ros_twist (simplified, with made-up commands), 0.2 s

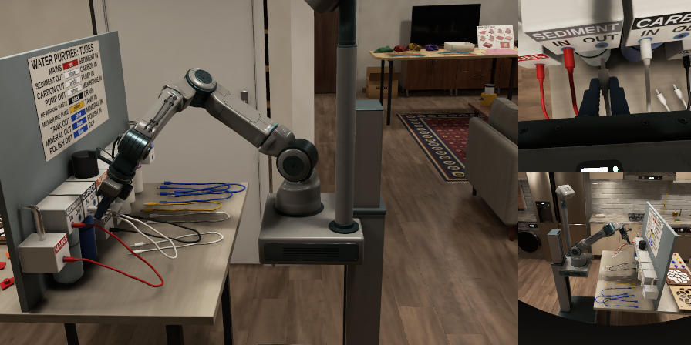R 590 298 204, 53 0 -85, -1 -100 -1, 13. Base. Camera 22 1564 768, 10 -94 -33, -100 -9 -4

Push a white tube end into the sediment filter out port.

twist: {linear: {x: 0.012, y: -0.001, z: -0.024}, angular: {x: 0.00, y: 0.00, z: 0.00}}
gripper: {position: 0.000}
cmd_vel: {linear: {x: 0.000, y: 0.000}, angular: {z: 0.00}}
